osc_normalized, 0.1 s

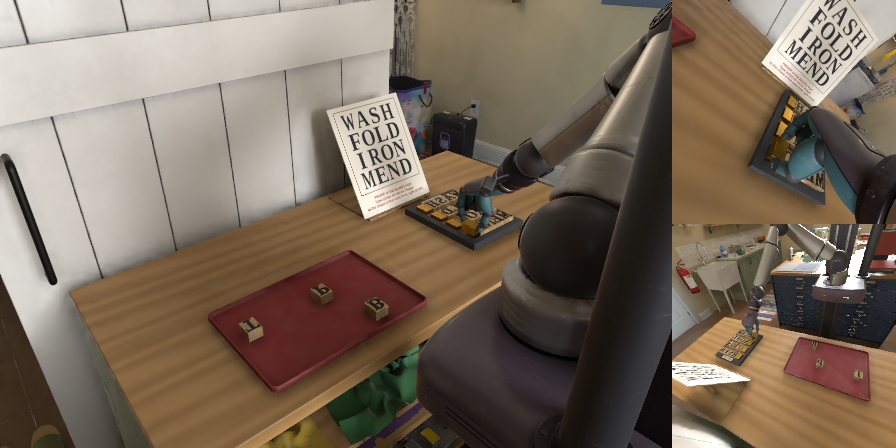R 461 -361 53, 8 -4 -100, 100 -3 8, 18, tips 15 24 124, 15 70 125, 6 45 63, -10 43 56, -22 42 51. Base. Camera -162 501 636, 70 -52 -49, -62 -79 -3

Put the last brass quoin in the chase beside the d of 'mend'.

[-0.001, -0.010, -0.007, 0.000, 0.000, 0.000, 0.93, 0.000, 0.000, 0.000, 0.000, 0.000, 0.000, 0.000, 0.000, 0.000, 0.000, 0.000, 0.000, 0.000, 0.000, 0.000, 0.000, 0.000, 0.000]
